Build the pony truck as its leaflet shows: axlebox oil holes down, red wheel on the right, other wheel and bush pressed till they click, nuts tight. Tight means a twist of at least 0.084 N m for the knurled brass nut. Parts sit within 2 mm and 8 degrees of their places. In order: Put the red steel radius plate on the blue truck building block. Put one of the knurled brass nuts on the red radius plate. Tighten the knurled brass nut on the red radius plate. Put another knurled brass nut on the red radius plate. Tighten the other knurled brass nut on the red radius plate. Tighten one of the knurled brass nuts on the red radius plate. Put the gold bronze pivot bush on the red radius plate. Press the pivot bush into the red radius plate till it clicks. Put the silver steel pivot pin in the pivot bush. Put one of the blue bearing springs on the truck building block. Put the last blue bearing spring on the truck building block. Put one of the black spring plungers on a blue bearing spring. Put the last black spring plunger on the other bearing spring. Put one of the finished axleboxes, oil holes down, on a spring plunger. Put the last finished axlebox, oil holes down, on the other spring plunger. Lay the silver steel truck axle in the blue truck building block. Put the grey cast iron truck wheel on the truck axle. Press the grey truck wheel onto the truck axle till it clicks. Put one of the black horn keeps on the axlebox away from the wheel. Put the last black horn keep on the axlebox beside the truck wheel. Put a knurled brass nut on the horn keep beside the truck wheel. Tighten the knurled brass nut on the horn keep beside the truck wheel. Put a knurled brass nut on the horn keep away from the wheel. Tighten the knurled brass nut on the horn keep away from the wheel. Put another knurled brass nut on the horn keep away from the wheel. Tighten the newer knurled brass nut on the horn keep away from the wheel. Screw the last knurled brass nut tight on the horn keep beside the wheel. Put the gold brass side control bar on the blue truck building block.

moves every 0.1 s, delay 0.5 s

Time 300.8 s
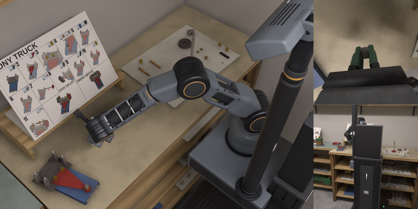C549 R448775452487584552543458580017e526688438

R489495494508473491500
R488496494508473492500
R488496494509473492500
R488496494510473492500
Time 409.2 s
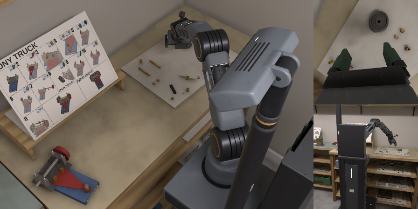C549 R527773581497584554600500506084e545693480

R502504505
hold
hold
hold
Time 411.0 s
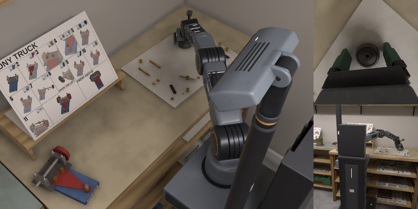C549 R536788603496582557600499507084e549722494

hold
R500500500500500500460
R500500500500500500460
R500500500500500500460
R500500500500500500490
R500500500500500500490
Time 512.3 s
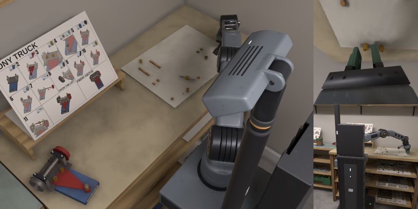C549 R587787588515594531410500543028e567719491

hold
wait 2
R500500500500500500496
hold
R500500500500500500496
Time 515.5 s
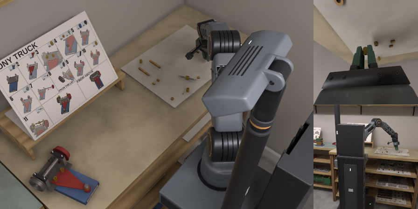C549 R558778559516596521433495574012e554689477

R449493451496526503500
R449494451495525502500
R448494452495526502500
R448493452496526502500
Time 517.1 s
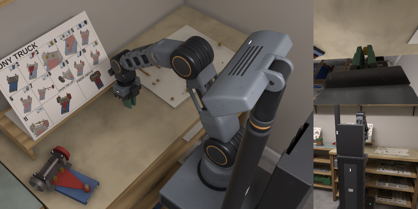C549 R473767479506599484568507573012e525671442

R447497452495526498500
R447497451495525497500
R447498451495524497500
R447499452495523497500
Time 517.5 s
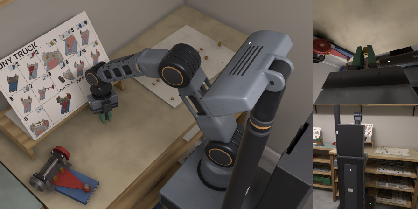C549 R451765459502597478590508543012e517674437

R448500452495521497500
R450502454496516498500
R455504458497510499500
R463507465
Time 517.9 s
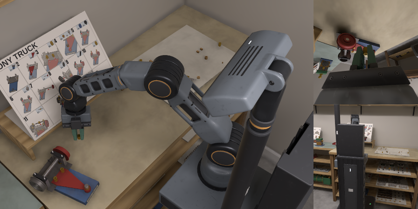C549 R429764439497596472600505508012e506680431

R471509473
R481508483
R489506491
R495503497
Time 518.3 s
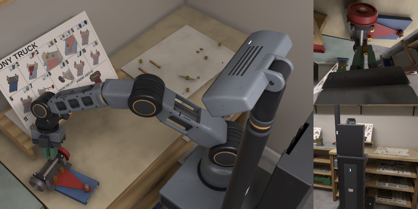C549 R408764420493594468598501481012e494692425

hold
hold
hold
R500500500
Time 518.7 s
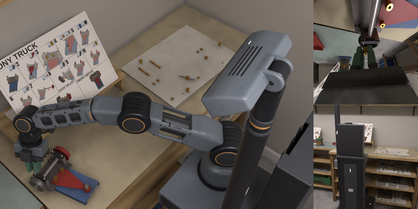C549 R398767410493594467598500479012e485705420

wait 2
R500501500
R500503501
R499505501
R499506501
R500506501
R501505501
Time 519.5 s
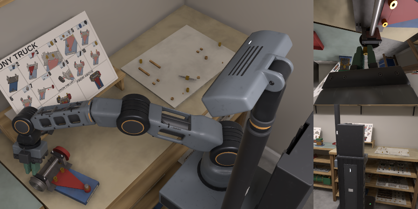C549 R397768409492594467598501479012e484707420

R500504500
R500503500500501500500
R500501500500505500500
R500501500500509500500
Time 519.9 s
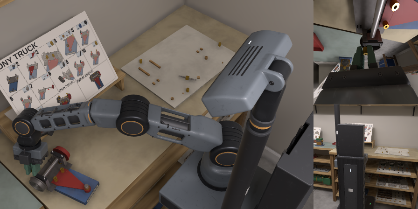C549 R397770410492594467598501479012e484708420

R500501500500515500500
R500501500500521500500
R500501500500524500500
R500501500500523500500
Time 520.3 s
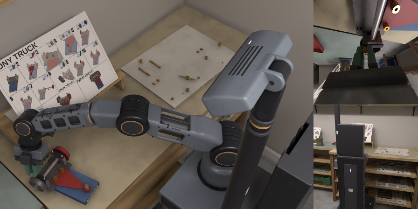C549 R397771410492594467598501478012e484709420

R500501500499518500500
R500501500499513500500
hold
hold
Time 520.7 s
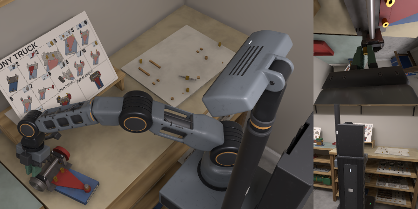C549 R397771410483594470589501455012e486704419

R500501500500500499500
hold
hold
R500501500500500500504
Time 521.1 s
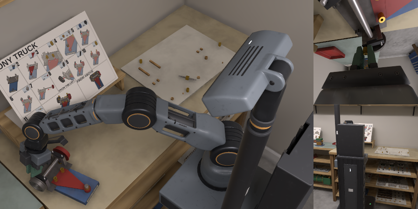C549 R397771410477594474577501436012e489699418

hold
hold
R500500500
hold
R500499500
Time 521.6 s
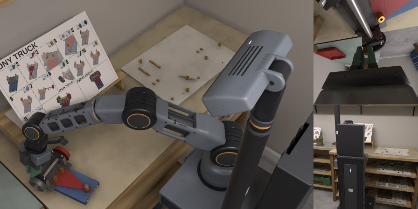C549 R397771410477594474575501434012e489698418

hold
hold
hold
R502500499
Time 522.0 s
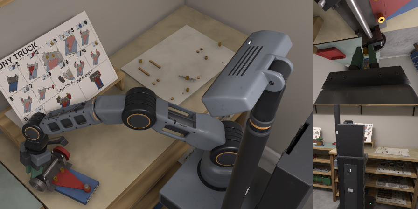C549 R397772410477594474575501434016e489699418

R504501498501500500500
R508503504
R511505510
R507505511
R498502506
R486496492
R481490481
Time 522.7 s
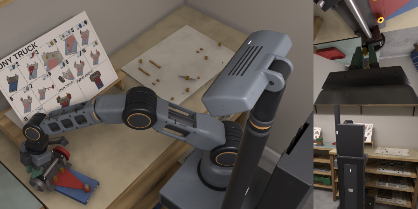C549 R397772410476594475575501434017e489698418

R487491481
R500496491
R514504507
R520509519
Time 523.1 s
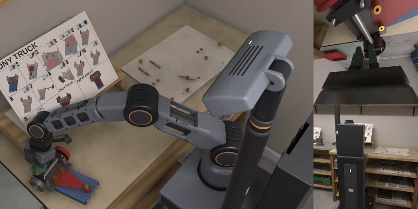C549 R399773413477594475575501434016e490697420

R514509519
R501505510
R486496493
R481490481
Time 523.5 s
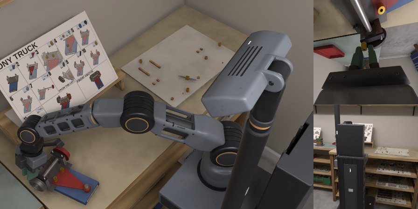C549 R395771407477594475575501434017e488700417

R487490481
R500496491
R514505507
R520510519
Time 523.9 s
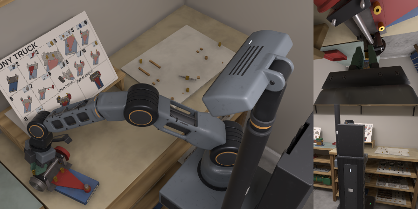C549 R399773413477594475575501434017e490697420

R514510519
R501505510
R486496493
R481490481
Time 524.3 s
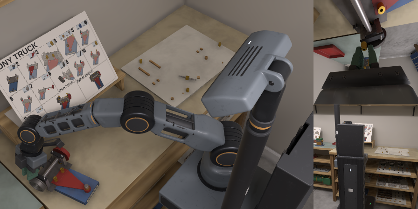C549 R395770407477594475575501434017e488700417

R487490481
R500495490
R514504507
R519510520
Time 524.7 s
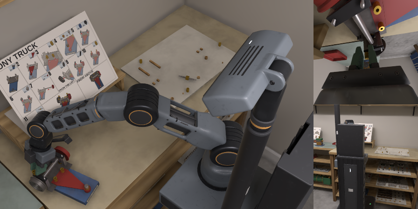C549 R399773413477594475575501434017e490697420

R514508518
R501505510
R486496493
R481490481
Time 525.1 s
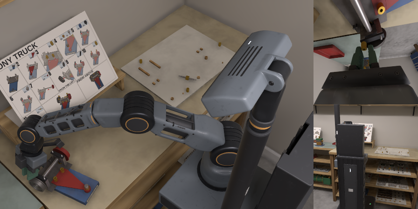C549 R395770407477594475575501434017e488700417

R487490481
R500496491
R514505507
R520510519
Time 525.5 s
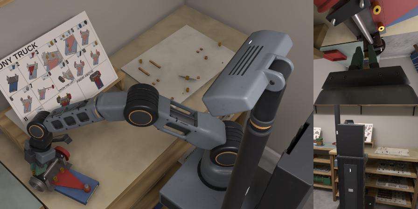C549 R399773413477594475575501434016e490697420

R514509519
R501505510
R487496493
R481490481
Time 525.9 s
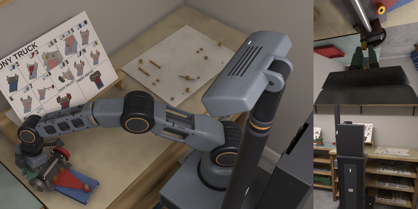C549 R395770407477594475575501434017e488700417

R486491484
R497497494
R506501504
R509504508
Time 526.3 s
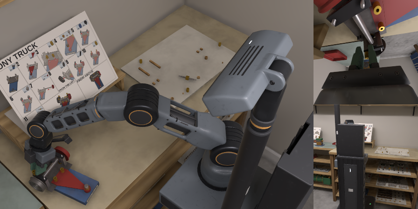C549 R399773413476594475575502434016e490697420

R506503506
hold
hold
hold
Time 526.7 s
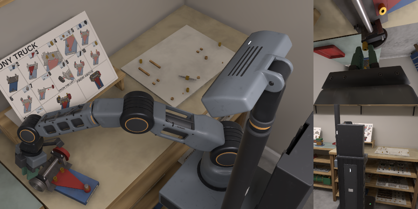C549 R394771408477594475575501434016e488701417

hold
R502500499
R504501499
R508503504
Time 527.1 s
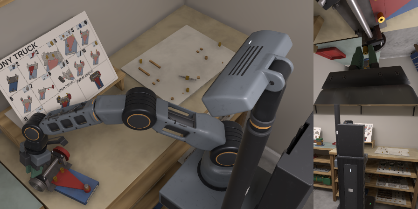C549 R397772410477594475575501434016e489698418

R511505510
R507504511
R498502506
R486495492
R481490481
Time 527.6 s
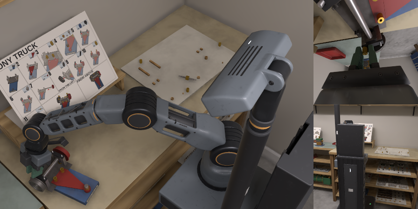C549 R397772410476594475575502434017e489698418

R487491481
R500496491
R514504507
R519510519
